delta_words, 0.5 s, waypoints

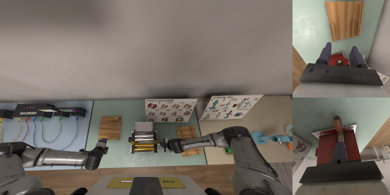R 136 890 -70, -45 89 -2, 3 -1 -100, 0. L -305 771 -57, -14 92 36, 24 -32 91, 52. Base. Head 0 69. Camera 1876, 0 93 36, 100 0 0

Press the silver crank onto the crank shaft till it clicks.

R left 20 near 1 tipleft 1 L right 3 down 1 tipaway 0 B500500500 E501500
